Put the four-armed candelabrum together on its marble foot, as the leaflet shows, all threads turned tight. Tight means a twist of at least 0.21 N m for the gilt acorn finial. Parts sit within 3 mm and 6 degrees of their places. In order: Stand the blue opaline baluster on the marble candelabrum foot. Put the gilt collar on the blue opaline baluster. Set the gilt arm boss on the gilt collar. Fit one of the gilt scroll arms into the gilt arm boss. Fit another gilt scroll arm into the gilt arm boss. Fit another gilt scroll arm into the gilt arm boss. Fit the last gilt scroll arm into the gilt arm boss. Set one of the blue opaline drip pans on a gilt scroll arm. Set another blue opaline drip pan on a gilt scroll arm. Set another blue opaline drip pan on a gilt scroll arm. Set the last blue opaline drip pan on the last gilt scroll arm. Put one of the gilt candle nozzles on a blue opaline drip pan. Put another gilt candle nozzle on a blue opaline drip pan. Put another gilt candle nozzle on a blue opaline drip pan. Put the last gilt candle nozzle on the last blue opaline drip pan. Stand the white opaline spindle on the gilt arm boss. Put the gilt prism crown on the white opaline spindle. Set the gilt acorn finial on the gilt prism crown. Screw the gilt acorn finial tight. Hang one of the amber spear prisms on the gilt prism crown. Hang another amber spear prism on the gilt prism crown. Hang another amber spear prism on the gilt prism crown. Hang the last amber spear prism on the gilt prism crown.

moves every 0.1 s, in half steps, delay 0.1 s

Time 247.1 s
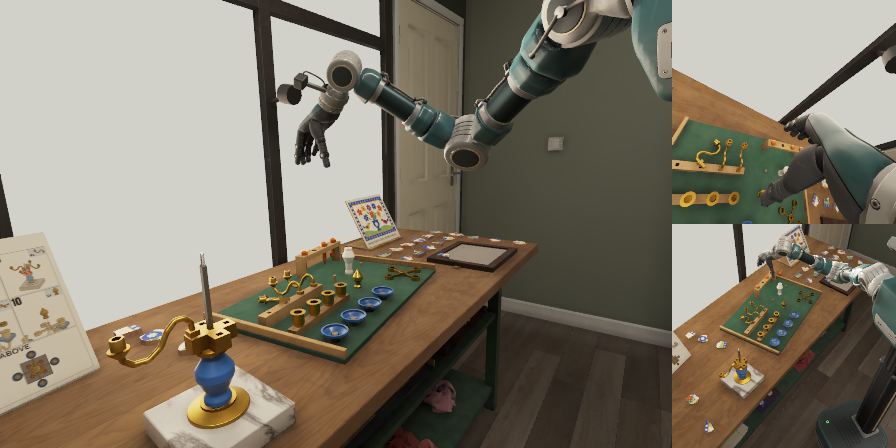C510 R489506481497600505437494577096t515487623i521608623m504608624r488608620l473600604e580498463

R558586499499496498500t500495497
R554590499499494498500i500504498l499504497e574542473
R549592499499494498500l499504497e572534474
R548592497497494499500t501500500e567530469
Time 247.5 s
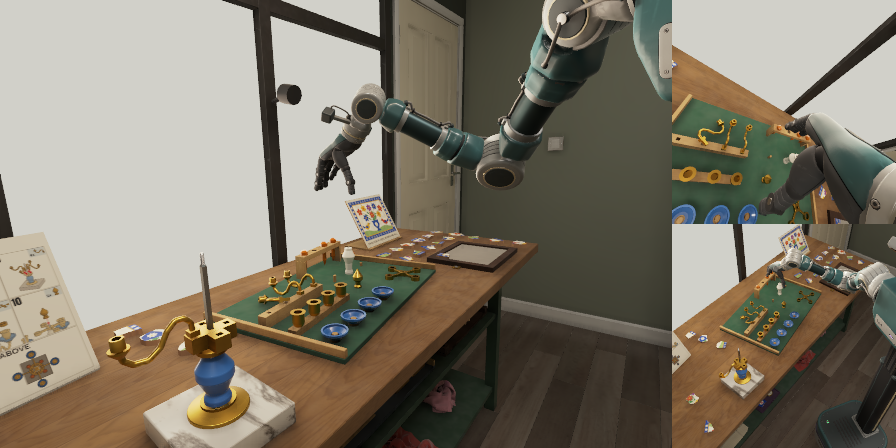C510 R501525481498600504433496575096t515482620i521607624m504612623r488612619l472606601e596508456

R546594498496496497500t500500501l500503498e562528467
R542596498498496496500t499500500e554522469
R535598498499494498500
R530598498497494499500l499502498
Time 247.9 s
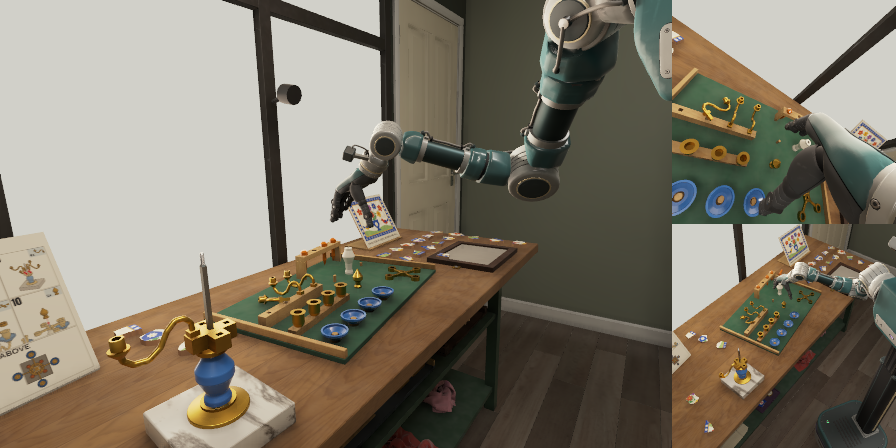C510 R510546481499600502430498572096t515482620i521607624m504612623r488612619l472608600e608514449

R524600499497496499500
R515596499499496498500
R506580499l499503498
R503558496500498500500
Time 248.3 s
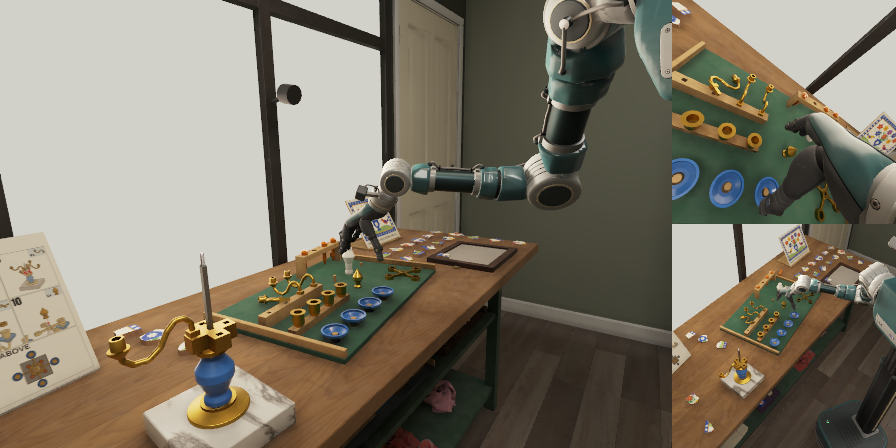C510 R513566481500600500428500570096t515482620i521607624m504612623r488612619l472608600e612517443

R501530497
Rl500500499
Rt501500500
Rl500501499
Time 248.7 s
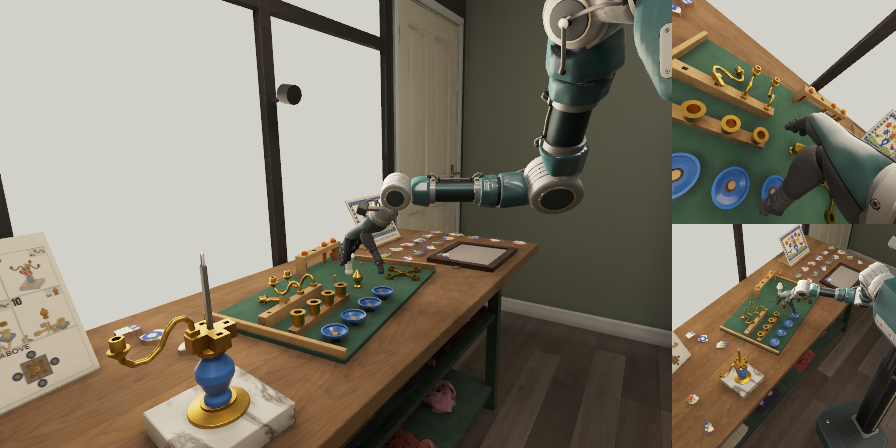C510 R513570481500600500428500569096t515482620i521607623m504612623r488612619l472608600e612518442

R501498497
hold
hold
R498498496
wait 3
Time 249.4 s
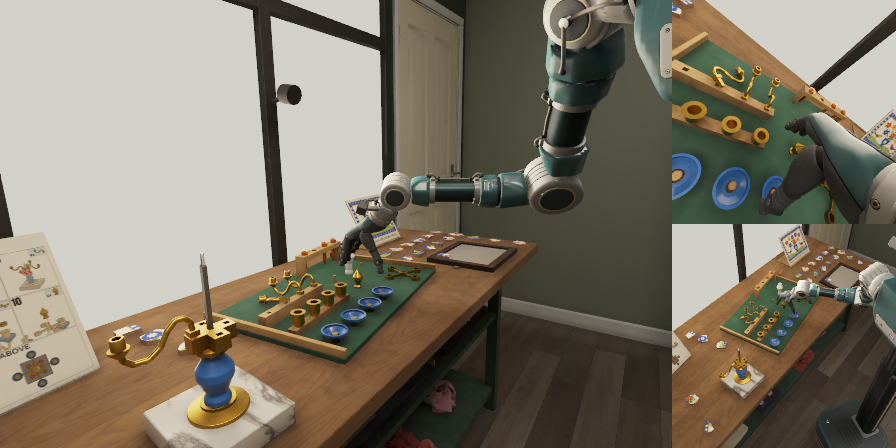C510 R513570481500600500428500569096t515482620i521607623m504612623r488612619l472608600e612518442

B500498502
B501492507
B502483515
B503473523
B504466530
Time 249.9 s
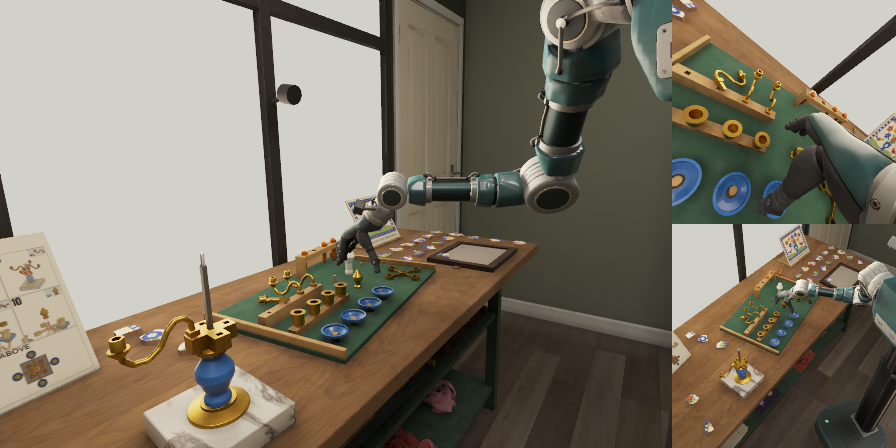C510 R508570481500600500426500567096t515482620i521608623m504612623r488612619l472608600e605518447

B505461534
B505458537
B505457538
B505458538
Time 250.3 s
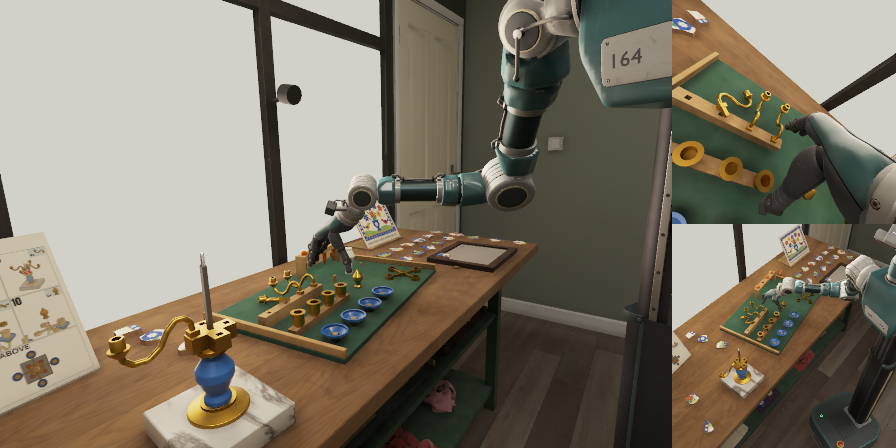C510 R487570484500600500419500559096t515482620i521608623m504612623r488612619l472608600e588518461

B505460535
B505465531
B504472525
R503498496 B503480518
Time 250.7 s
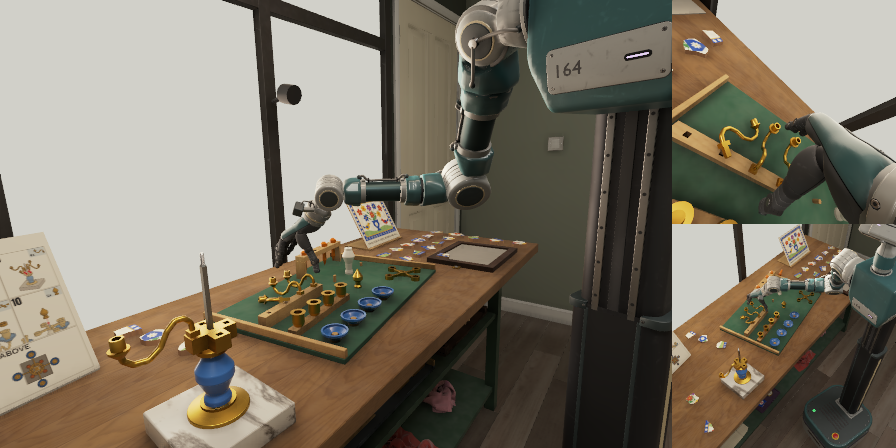C510 R467570485500600500414500551096t515482620i521608623m504612623r488612619l472608600e571518470

B501488511
hold
hold
hold
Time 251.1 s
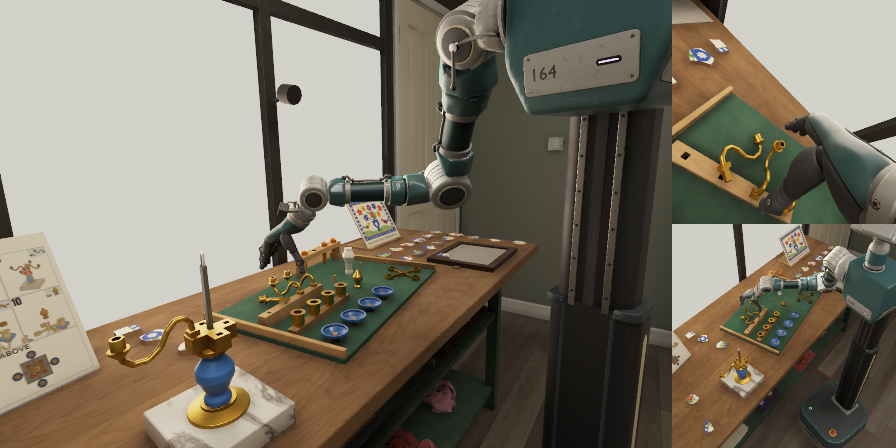C510 R462570484500600500412500548096t515482620i521608623m504612623r488612619l472609599e568518472

hold
hold
hold
hold
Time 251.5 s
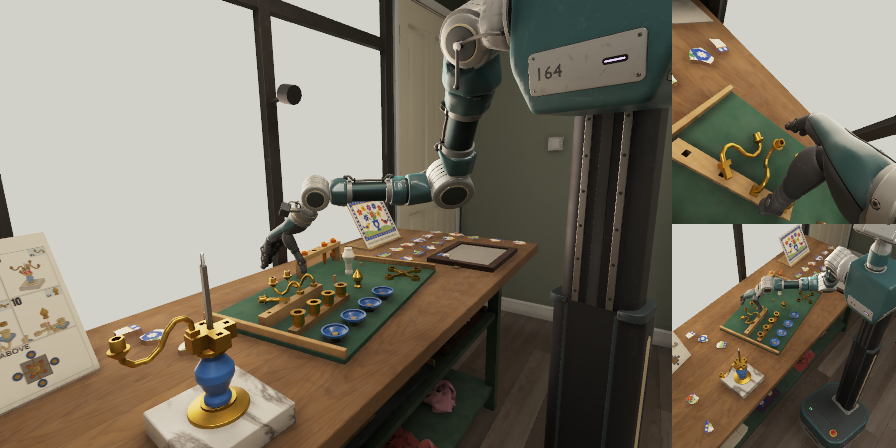C510 R463570484500600500412500548096t515482620i521608623m504612623r488612619l472609599e568518472

hold
hold
hold
R504516503
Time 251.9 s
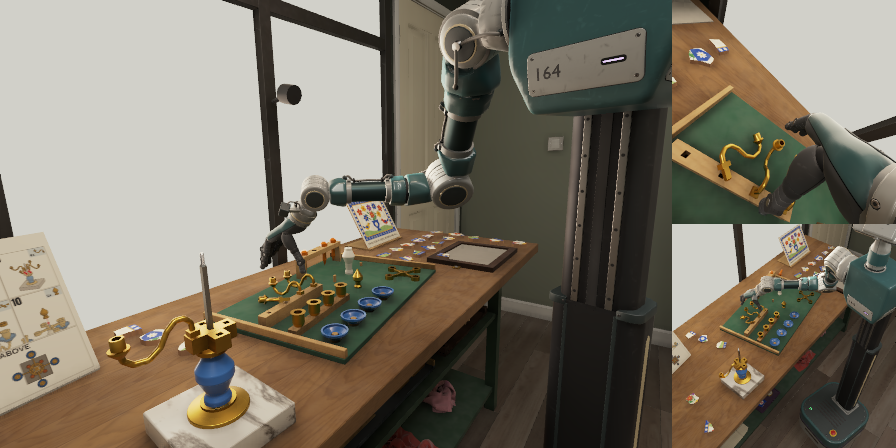C510 R462570484500600500412500548096t515482620i521608623m504612623r488612619l472609599e568518472

R505534506
R506540503
R504534498
R501532497
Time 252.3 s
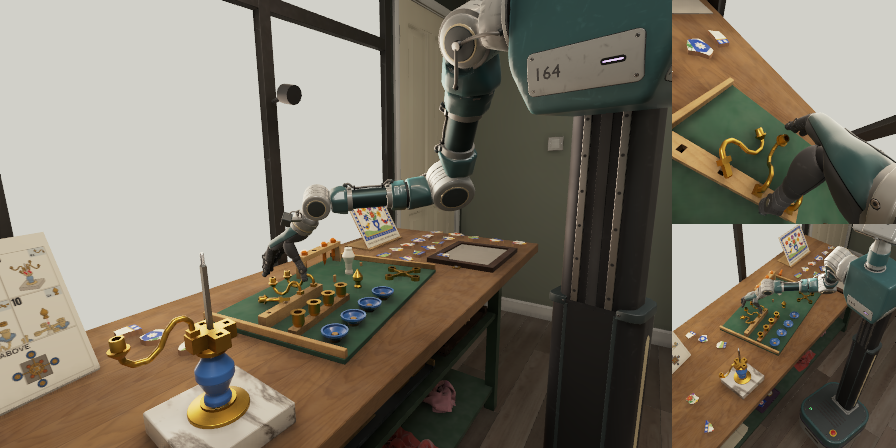C510 R463578485500600500412500548096t515482620i521608623m504612623r488612619l472609599e568520470

R502528499
R502516499l500501499
hold
Ri500504497
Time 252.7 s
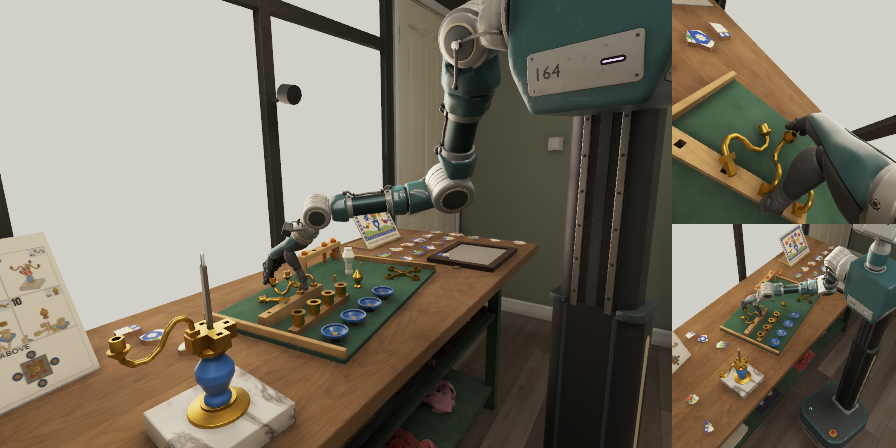C510 R463582485500600500412500548096t515482620i521608623m504612623r488612619l472608600e567521469

Ri500505496l499503498
R501500497502502499500
R502500499i500502498l499502498
R502500499500502500500i501500500l500499500
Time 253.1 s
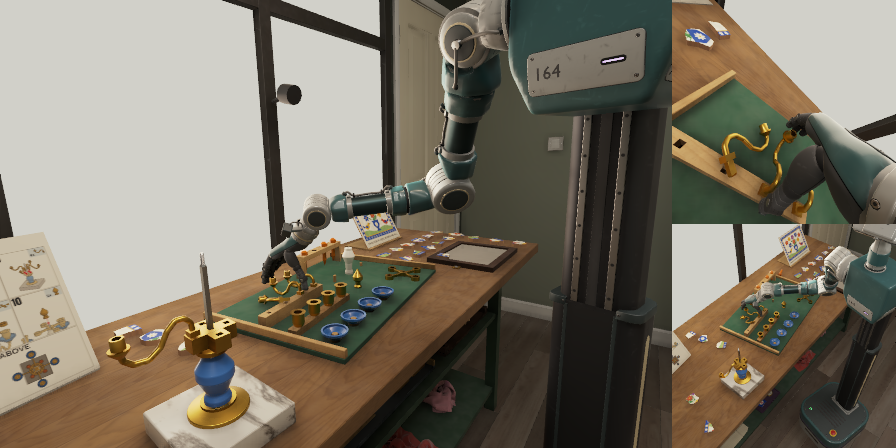C510 R463582485501600501413500549096t515482620i521613620m504612623r488612619l472610598e567521469

Ri500499501l500499500
hold
hold
Rt500505503i500495503m500494503r500494503l500494505
Rt499510505i500490505m500488503r500489503l501490507
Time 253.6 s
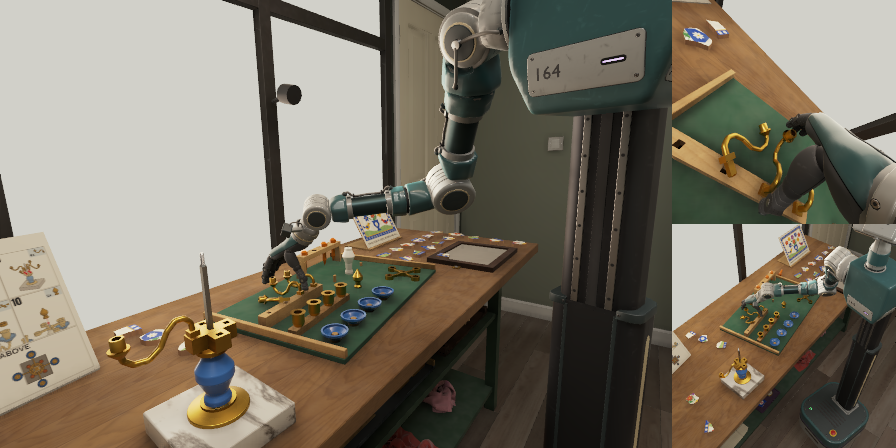C510 R463582485501600501413500549096t515483621i521611621m504611623r488611619l471608599e567521469

Rt500512504i500487504m500487502r500488502
Rt500503501i500499501m500501500r500496501l500497501
Rt500506501i500499500m501502500
Rt500512503i499496501m501500500
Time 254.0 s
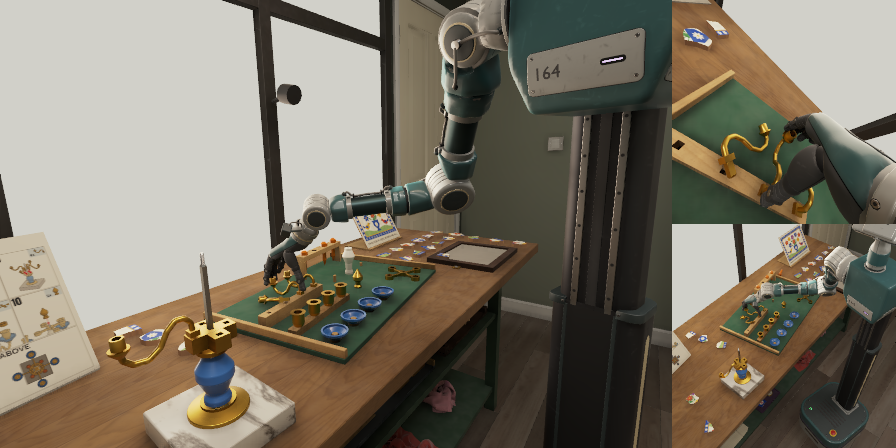C510 R463582485501600501413500549096t515490623i521606624m504605625r488602622l472598605e567521469

R502500499t500515503i499493502m500497500
Rt500515503i499491503m500493501r500499500
Rt500516503i499489503r500496500l500501500
hold
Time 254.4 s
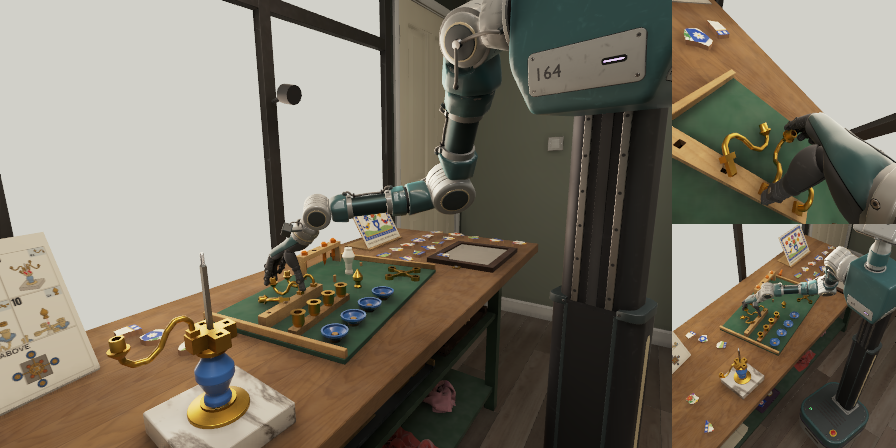C510 R463582485501600500413500549096t515491624i521605624m503604625r488601622l473598606e567521469

hold
hold
R504498495505500506500
R506494495508500511500
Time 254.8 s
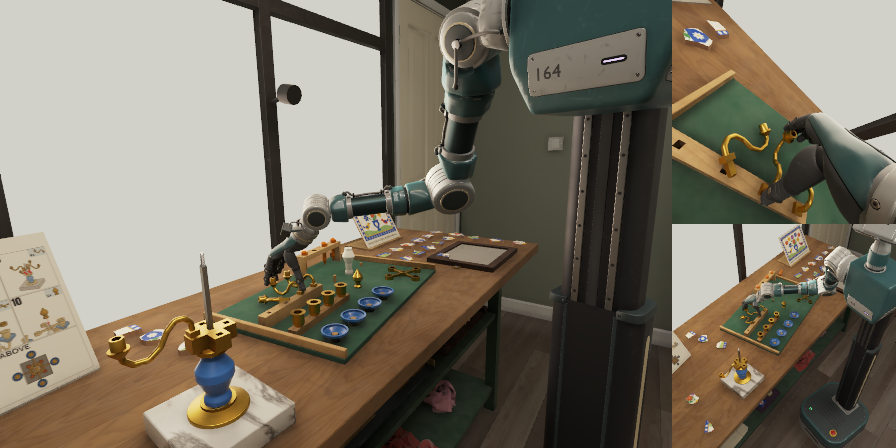C510 R463582485499600502413498549096t515491624i521604625m503604625r488599622l472599605e568521468

R506492495
R504494498
R501490497
R501484497
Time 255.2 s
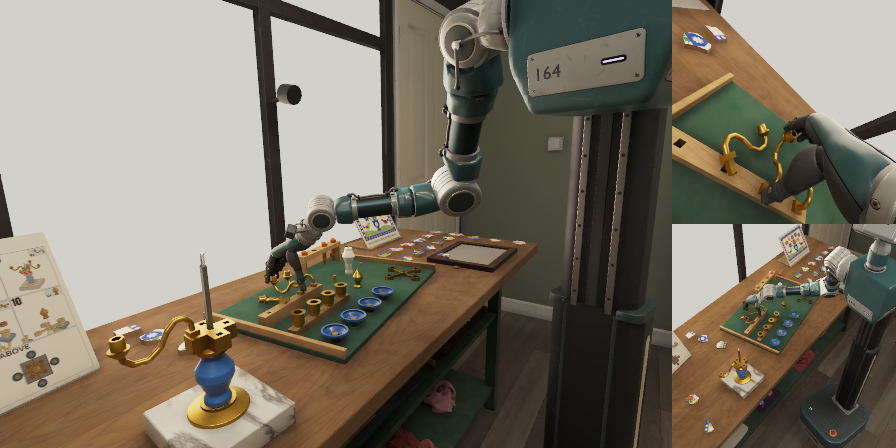C510 R464580485496600504413495549096t515492624i522604625m503604625r488599622l472599605e570522467

R501478497
R502476499
R500484500
R500494500
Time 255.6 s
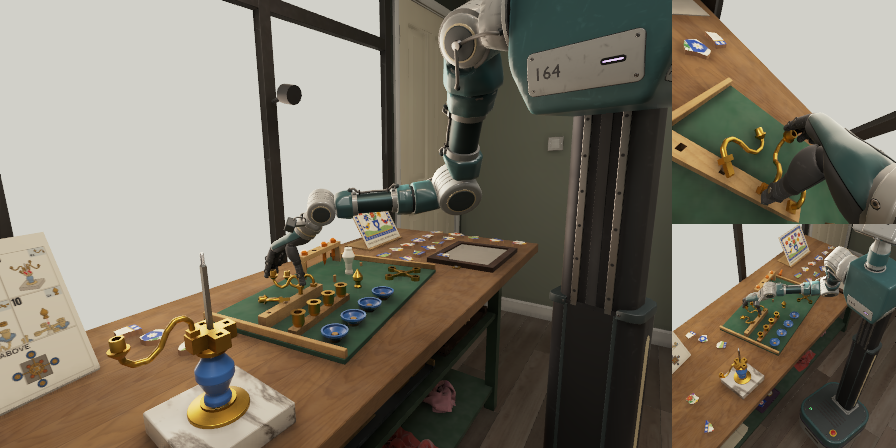C510 R464576485496600504413494549096t515492624i522604625m503604625r488599622l472599605e571521468

hold
hold
R501474497
R502452495500496500500
R502442483500484500500m502493500
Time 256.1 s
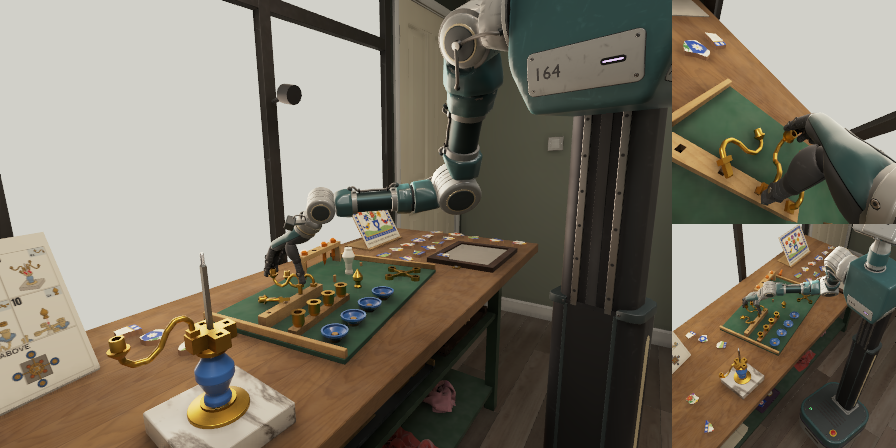C510 R464573484496600504413494549096t515492624i522604625m503604625r488599622l472599605e571520470

R505446470500472500500
R504458469500464500500e506458551
R502472470500462500500e503456553
R501480472500462500500
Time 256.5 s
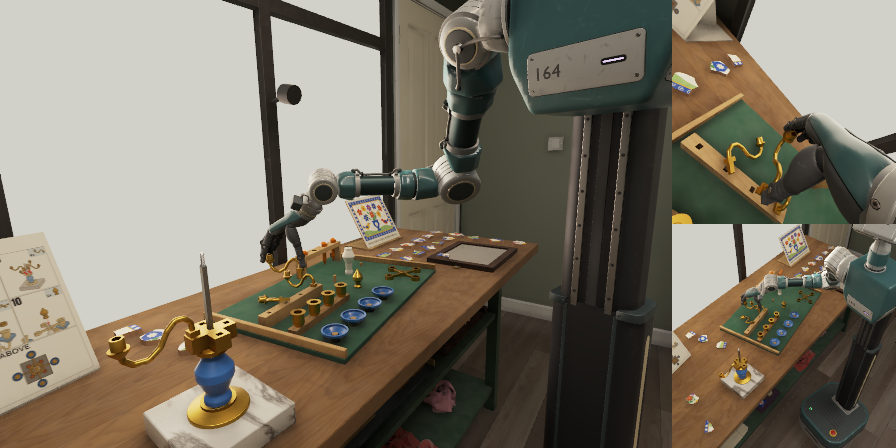C510 R464563479495600503405495529096t515492624i522604625m503604625r488599622l472599605e573512479

R503484471500462500500
R504486473500462500500
R504486473498462501500
R502486474498462501500
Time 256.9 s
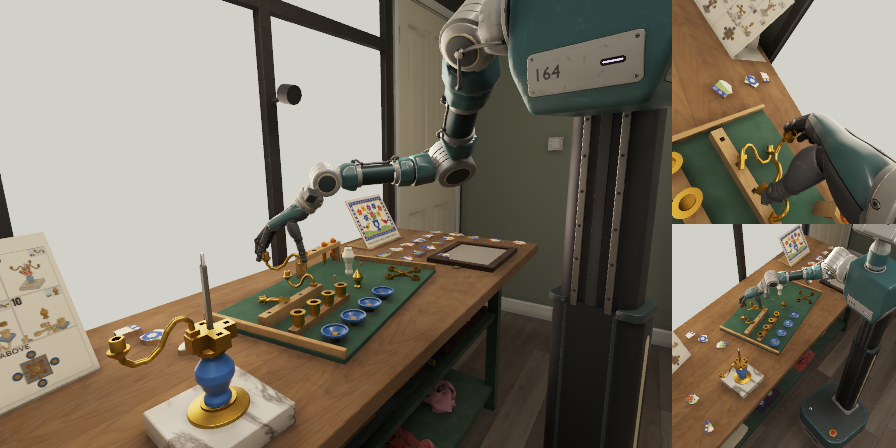C510 R465560473495600502400495501096t515492624i522604625m503604625r488599622l472599605e572503488

R502486474500462500500i497491503
R502488474500462500500
R504488473500462500500e476462524
R504488473500462500500e480480513
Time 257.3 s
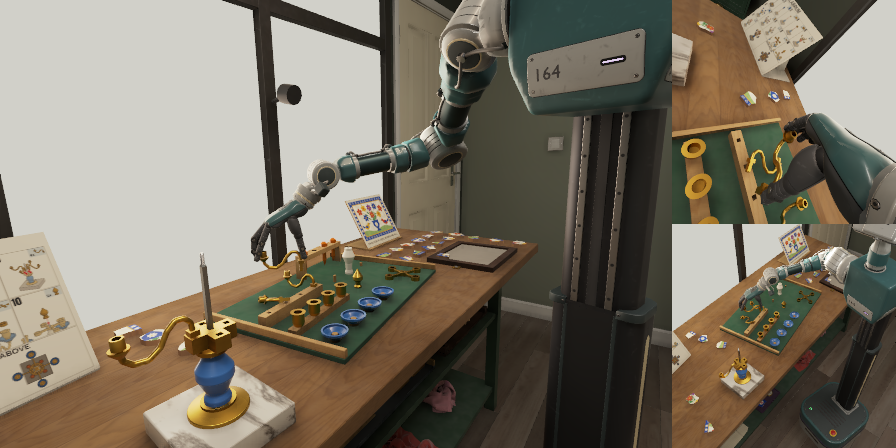C510 R465558468495600500404495473096t515492624i521604625m503604625r488599622l472599605e568493495

R503488471500462500500e483496502
R503488471500462500500e480506497
R503488471500462500500e478500500
R503488471500462500500
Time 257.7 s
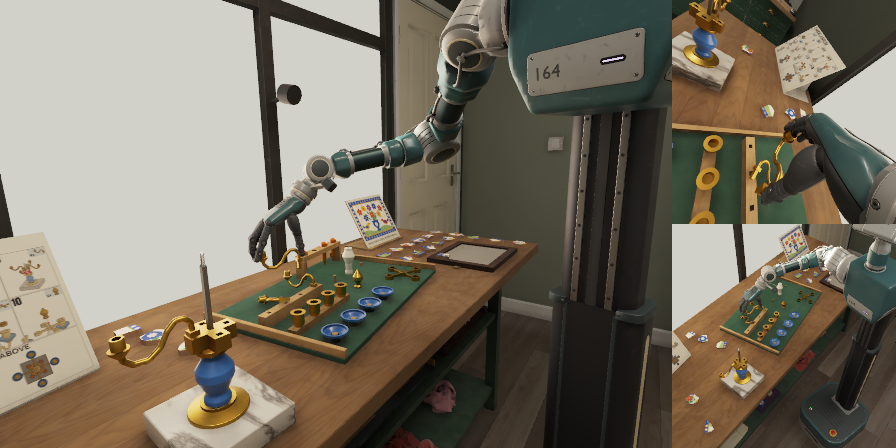C510 R466555462495600498416495447096t515491624i521604625m503604625r488599622l472599605e565492496

R503488471500462500500
R504490473500462500500
R502488474500462500500
R503488471500462500500
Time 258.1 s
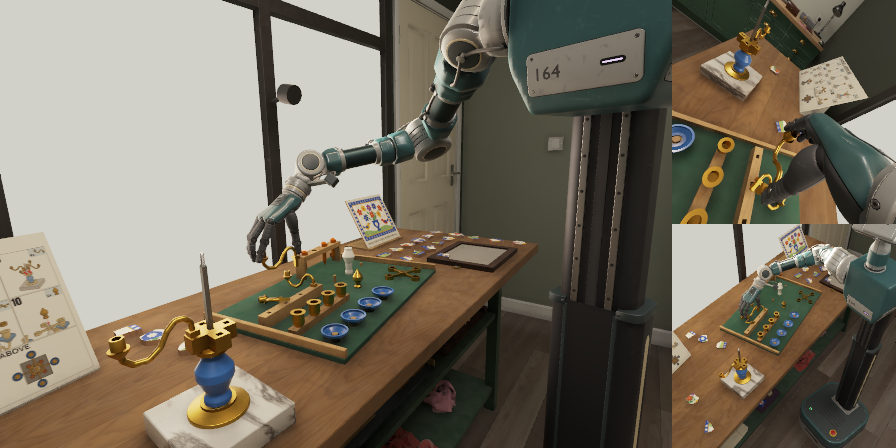C510 R466553457496600497434495425096t515491624i521604625m503604625r488599622l472599605e559490497

R503488471500462500500
R503490471500462500500
R504490473502462499500m503493501
R504488473502462499500
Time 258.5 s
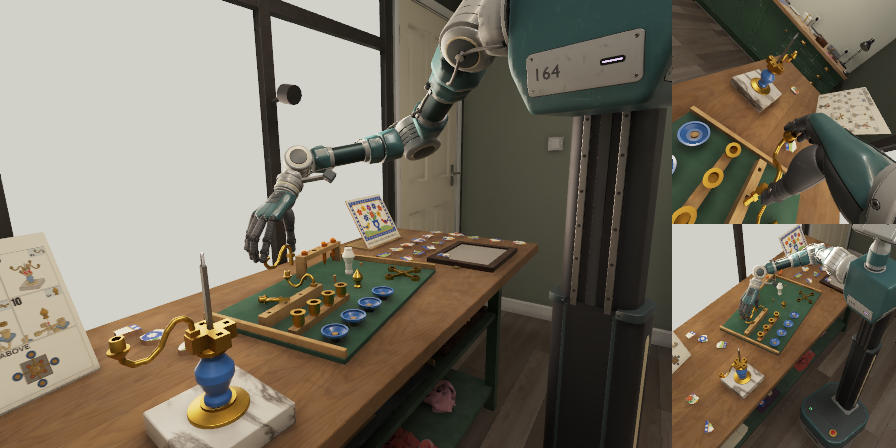C510 R466551451497600496458495409096t515491624i521604625m503604625r488599622l472599605e552489496

R504488473500462500500
R503488471500462500500
R503490471500462500500
R504490473500462500500
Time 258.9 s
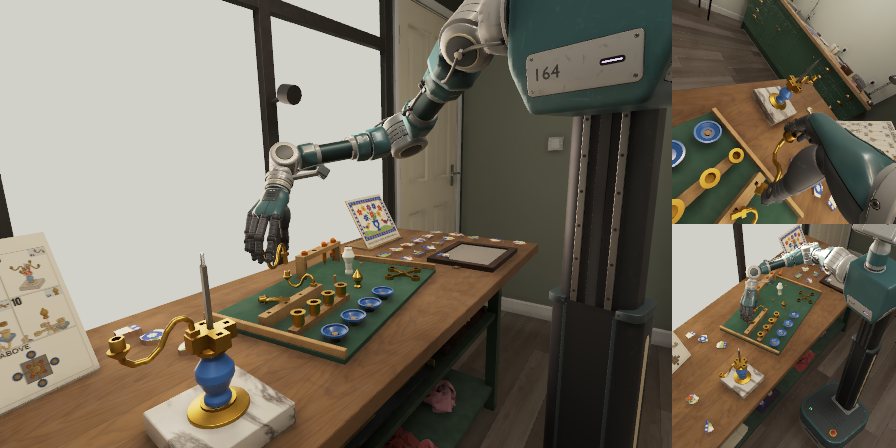C510 R467549445498600496486495401096t515491624i521604625m504604625r488599622l472599605e543488495

R504490473500462500500e453482493
R504488473500462500500
R504488473500462500500
R504490473500462500500
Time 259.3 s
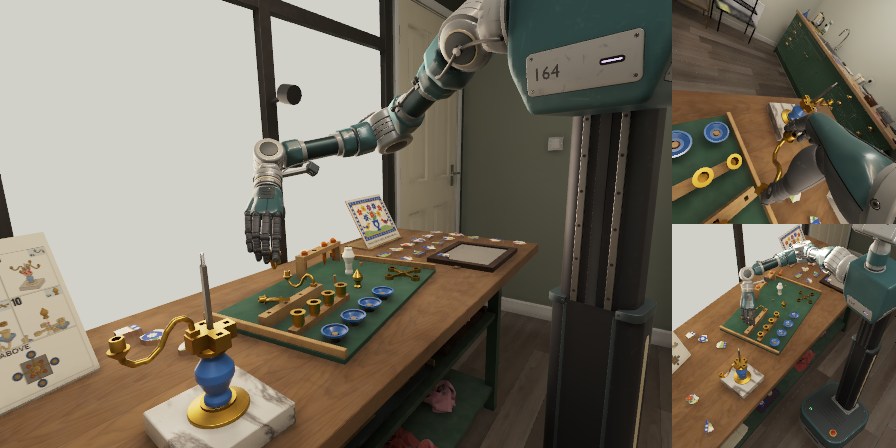C510 R467547440500600495515495401096t515491624i521604625m504604625r488599622l472599605e533484494

R506490472500462500500
R505490470500462500500
R503490471500464500500
R504490473500462500500
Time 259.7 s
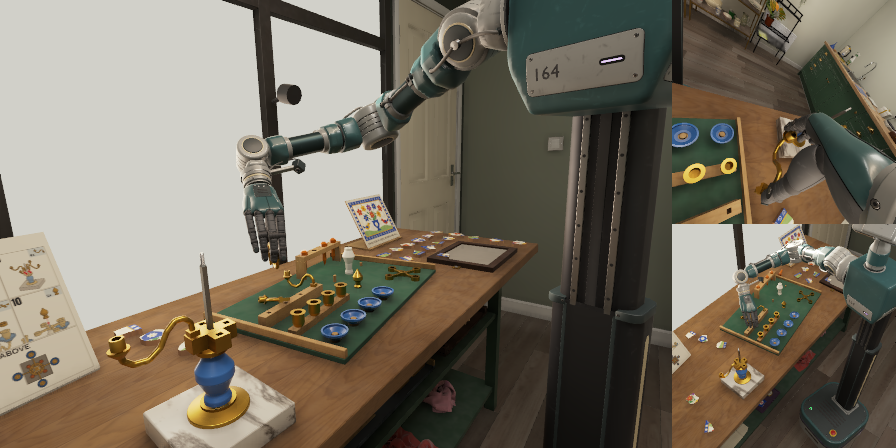C510 R467545434501600495542495409096t515491624i521604625m504604625r488599622l472599605e523482490

R506490472500462500500
R506490472500462500500
R505490470500462500500e463506468
R505490470500462500500e464510467
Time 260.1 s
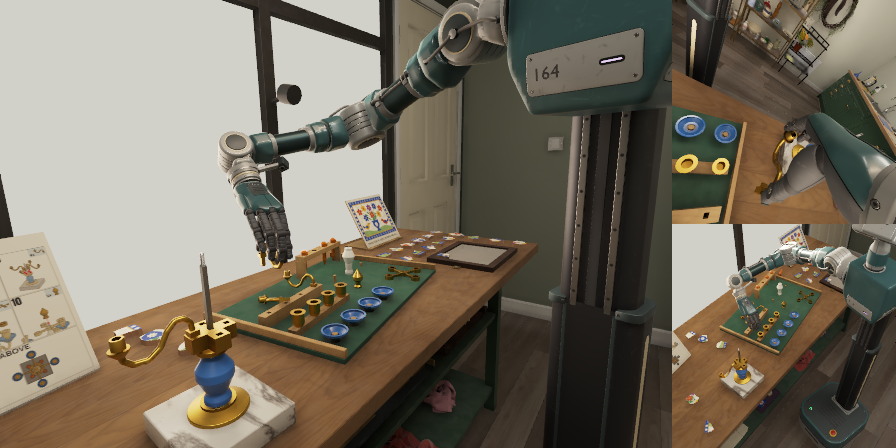C510 R468543428503600496566495425096t515491624i521604625m504604625r488599622l472599605e515482484

R504490473500464500500
R506492472500464500500
R505490470500462500500
R505492470500462500500
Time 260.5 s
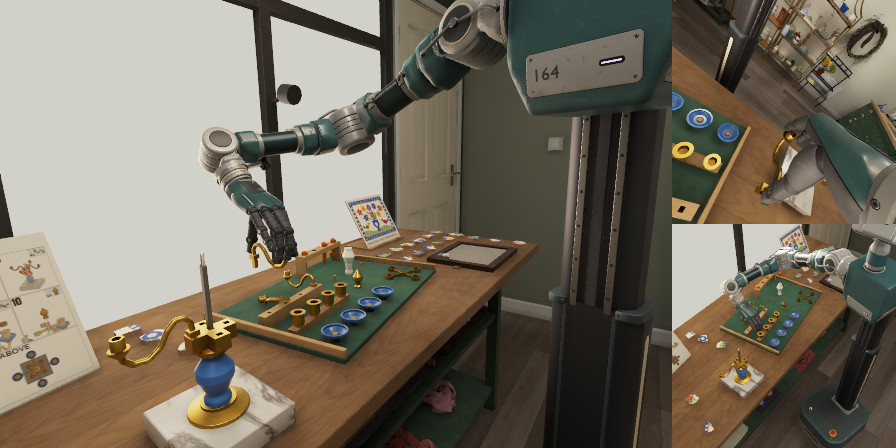C510 R468542422504600497584495446096t515491624i521604625m504604625r488599622l472599605e509487476

R505492470500462500500e467498463
R505492470500462500500e465484468
R504490473501462502500e465482468
R505494470500462500500e466484466
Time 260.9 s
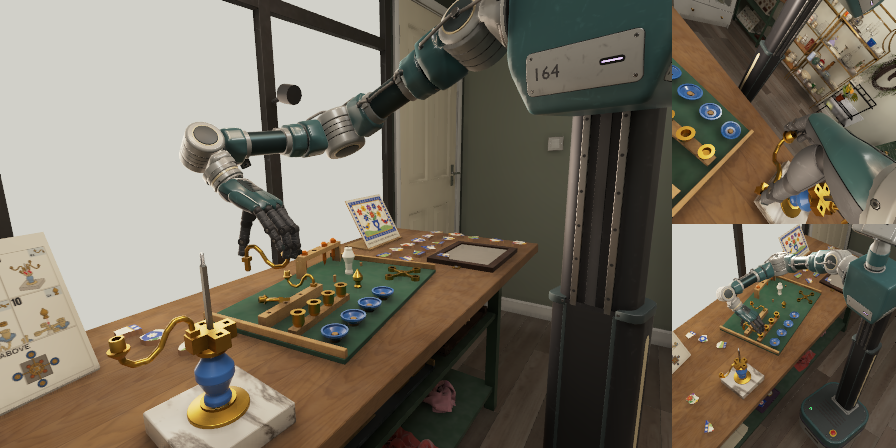C510 R468540416505600498596494473096t515491624i521604625m504604625r488599622l472599605e502485469

R503494471500462500500e469484467
R503494471498462501500e471486466
R505494470498462501500e473486467
R505494470500464500500e472484465
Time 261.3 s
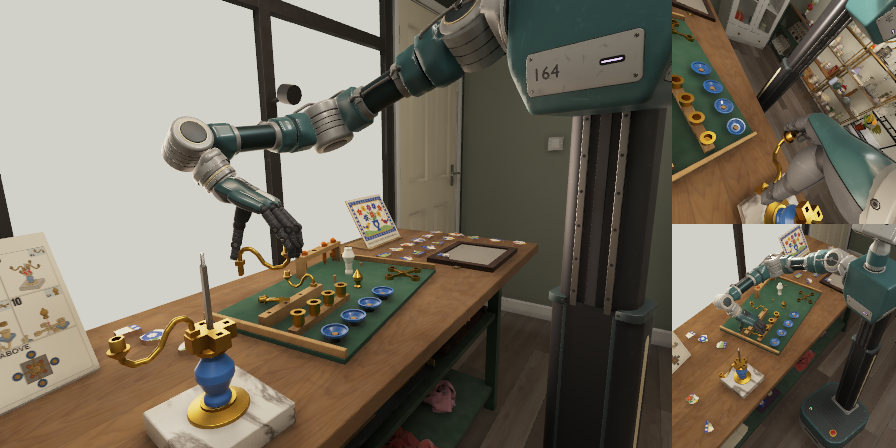C510 R468540410505600499600495502096t515491624i521604625m504604625r488599622l472599605e495482462

R506496472500464500500e475484466
R505496470500462500500e473478462
R505496470500462500500e475478461
R503498471500462500500e477480460
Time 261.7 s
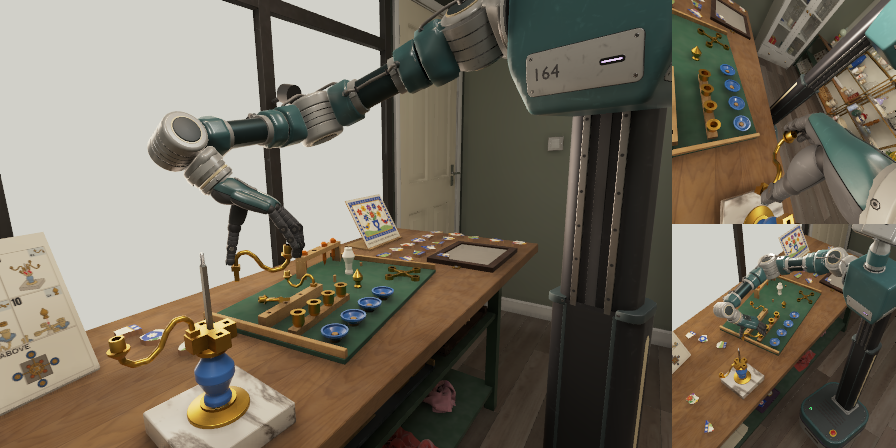C510 R468539404506600500595494529096t515491624i521604625m504604625r488599622l472599605e490477454

R503500471500462500500e478478462
R502500470501462502500e479478459
R501500468499462503500e479478457
R501506463498462501500e478474450
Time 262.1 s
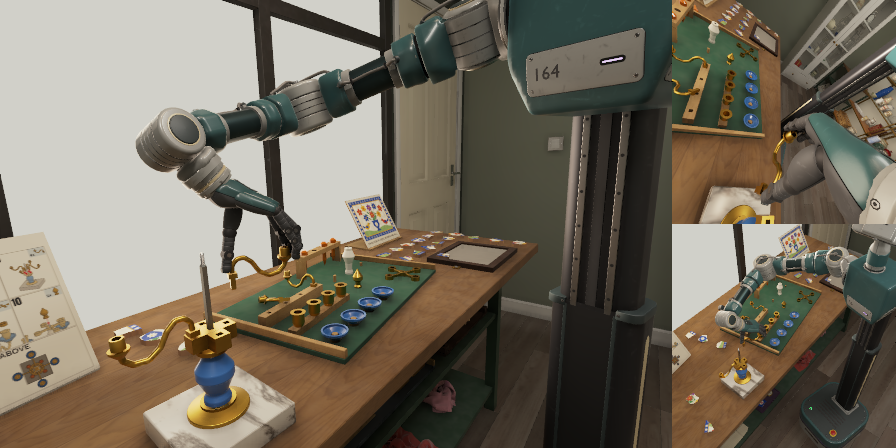C510 R468539398506600502583494555096t515491624i521604625m504604625r488599622l472599605e485473445

R498512458500464500500e481480442
R495520460500472500500e485488442
R493526465500482500500e492500450
R496518480
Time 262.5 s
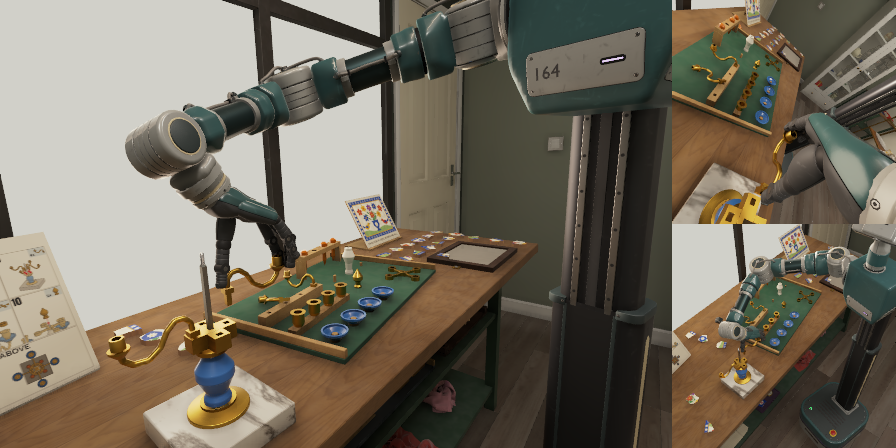C510 R466543390505600503568494573096t515491624i521604625m504604625r488599622l472599605e482470434

hold
hold
hold
hold
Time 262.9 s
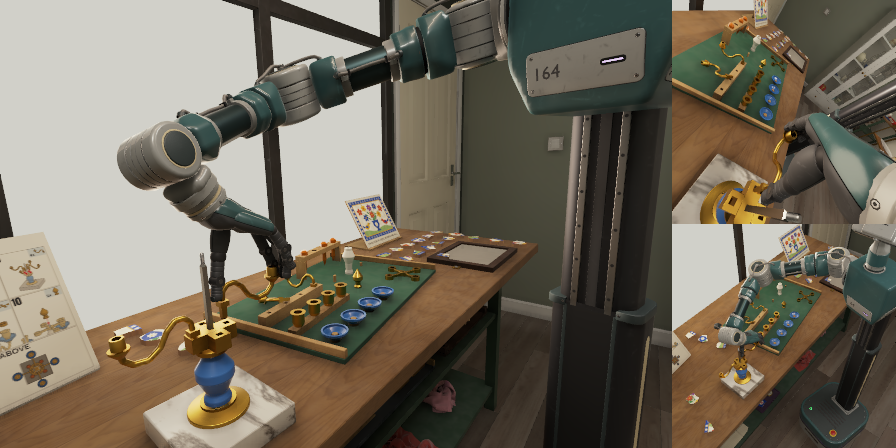C510 R466545388505600503567494574096t515491624i521604625m504604625r488599622l472599605e482470433

hold
hold
R504500500
hold
hold
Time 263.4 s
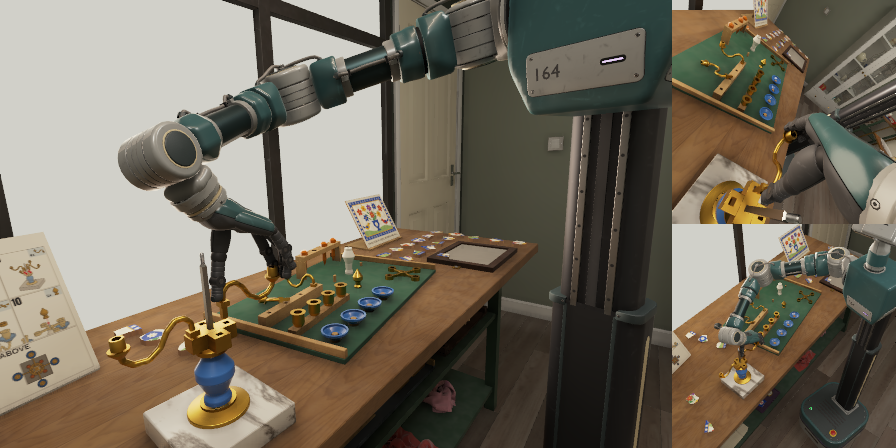C510 R466545388505600503567494574096t515491624i521604625m504604625r488599622l472599605e482471433

Rt500515503i497491502
hold
R503502501499498498500
R503508501497498495500
R503514501497500495500
R503518501
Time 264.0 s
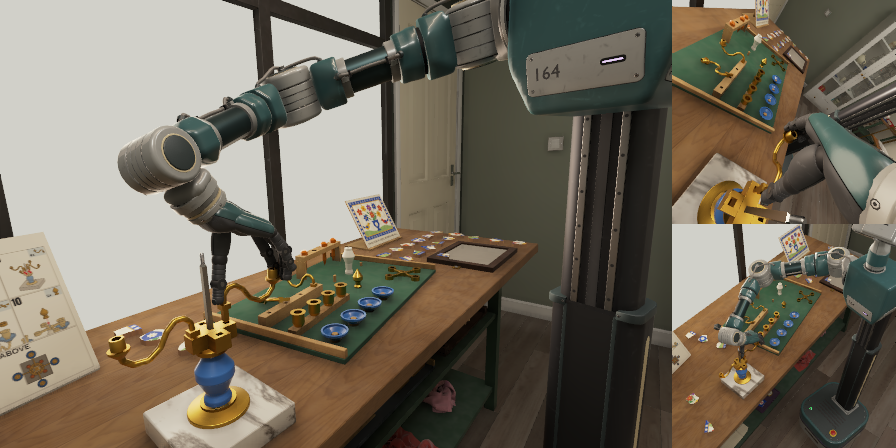C510 R466547388508600501566494575096t515491624i521604625m504604625r488599622l472599605e482472432

R504522500
R504522500
R502516499
hold
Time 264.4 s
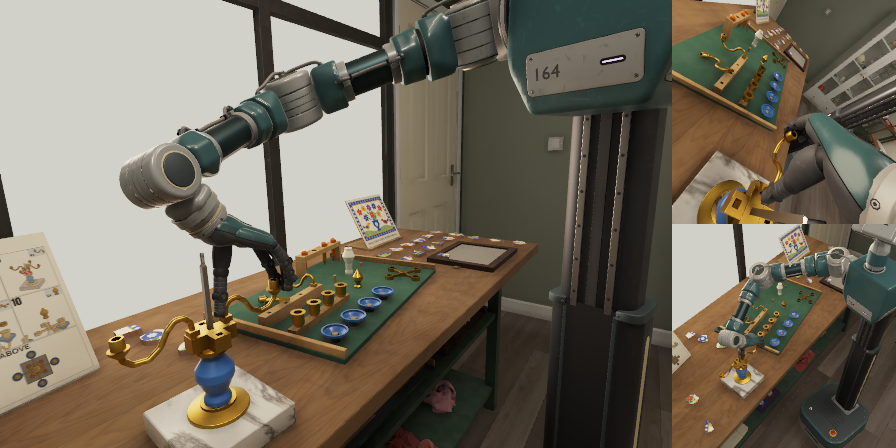C510 R466551388508600501566493575096t515492624i521604625m504604625r488599622l472599605e482474431

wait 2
Rt500511502i498493502m502494501
Rt500503501i499498501m501498500
Rt500499500i500501500m500501500r500501500
Rt500499500m500501500r500502500l500501499
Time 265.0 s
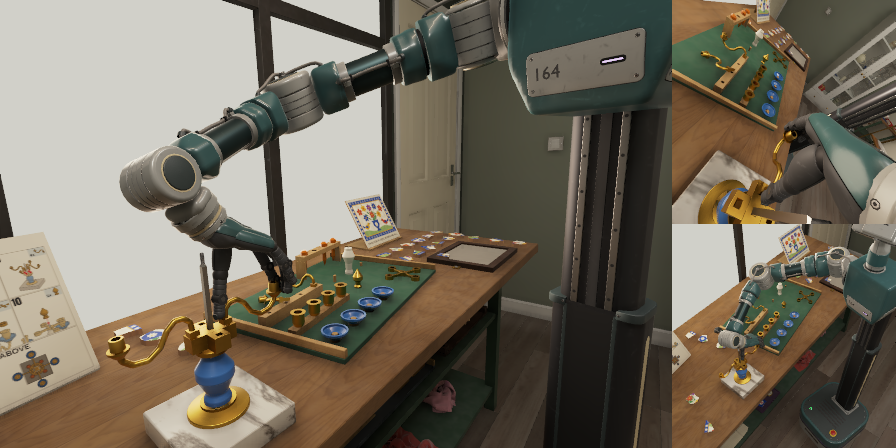C510 R466552388508600501566494575096t515490624i521606624m503605625r488599622l472599605e482474431

Rt500499500i500501500m500502500r500503500l500502499
Rt500498499i500502499m500502499r500503500l500503499
Rt500498499i500503499m500503498r500503500l500503499
hold
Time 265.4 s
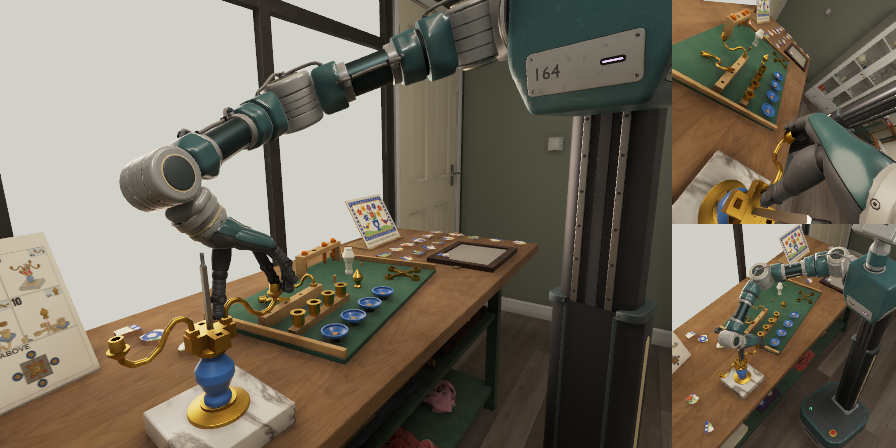C510 R466552388508600501566494575096t515488623i521606624m503608624r488602622l472601604e482474431

hold
Rt500499500i500501500m501499501r500504499l500502499
Ri500499500m501498501l500503498
hold
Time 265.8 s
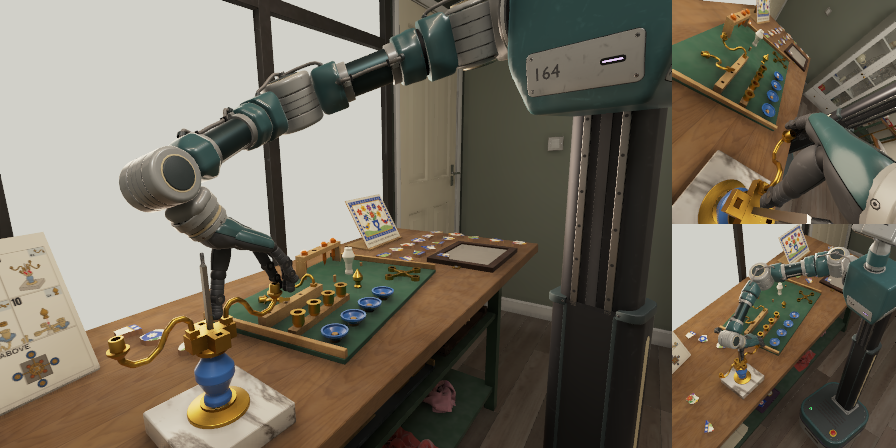C510 R466552388508600501566494575096t515487623i521608623m504608624r488606621l472604603e482474431

R505498502
Rr500501500
hold
Ri500499500
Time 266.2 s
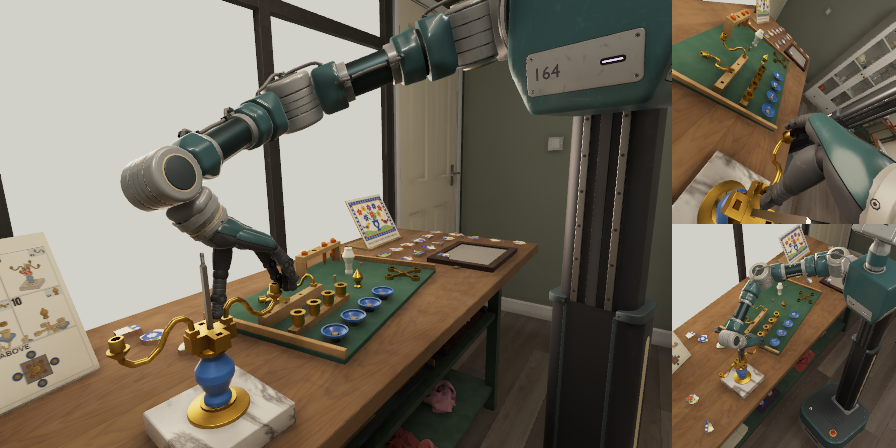C510 R466552389508600501566494575096t515487623i521607623m504607625r488608621l473602603e482474432

Ri500499501
R505486502t500496497i500504498m500505498r500505497l499508495
R511462508i500504498
R506450515500506500500
R493454522500516500500t500498499m500501499l500501499
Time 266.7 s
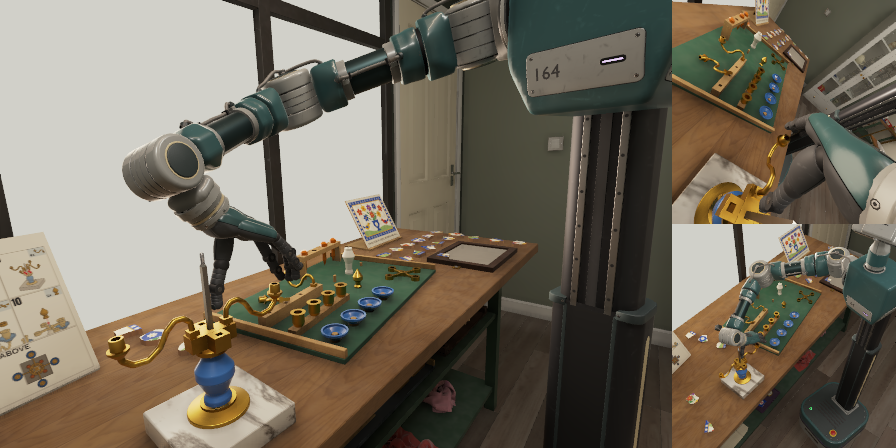C510 R467545390508600501567494574096t515483620i521608623m504612623r487612618l472610598e482471435

R485468519500526500500
R481482512501534502500
R481490508501538502500e499492507
R485492506500538500500
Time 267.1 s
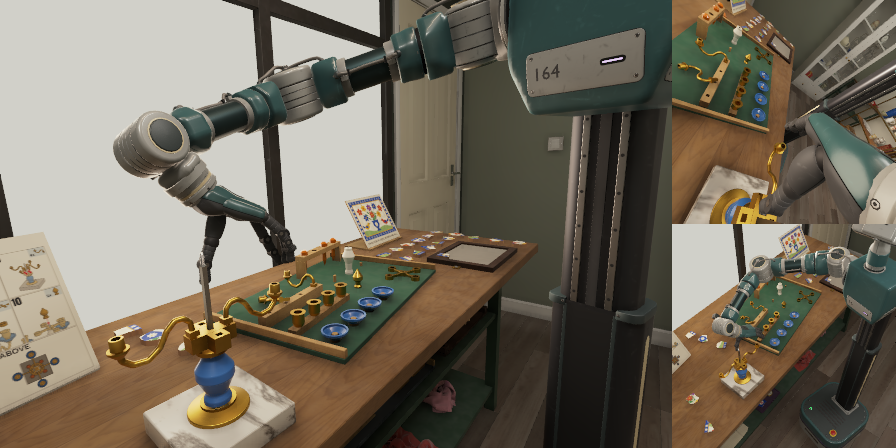C510 R462541393508600500583494556096t515482620i521607624m504612622r487613618l472609599e482469439

R488492507500538500500
R488494507501538502500
R486494507501538502500
R485494506500536500500
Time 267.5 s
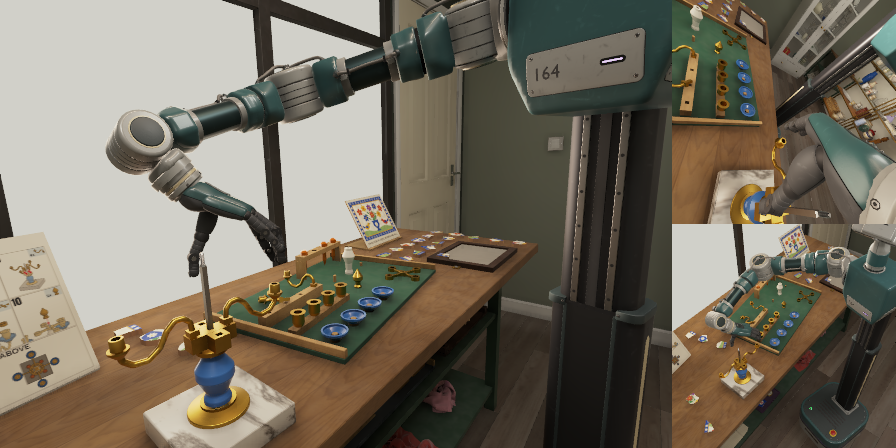C510 R459539395506600498595494530096t515482620i521607623m504612622r487613618l472609599e483469442

R487496505500536500500
R487496505501538502500
R485494506501538502500
R487494505499538503500
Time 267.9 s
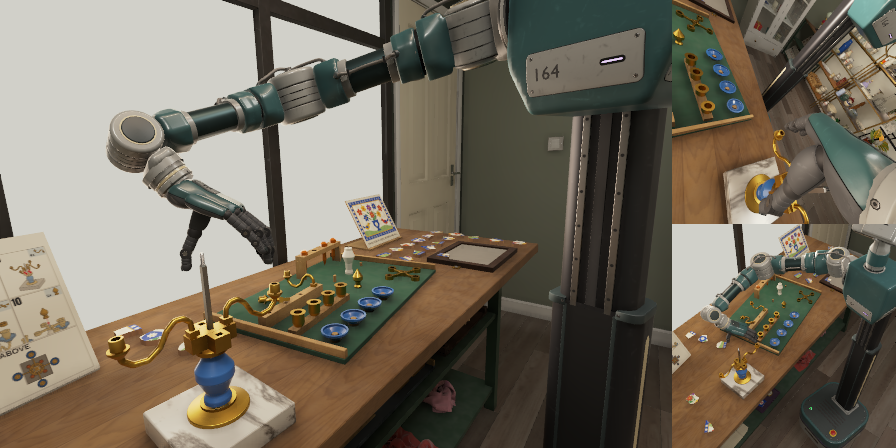C510 R455539396505600497600495503096t515482620i521607623m504612622r487613618l472609599e484469445

R487496505499538503500
R488496507500536500500e502494512
R487496505500536500500
R484496504501538502500
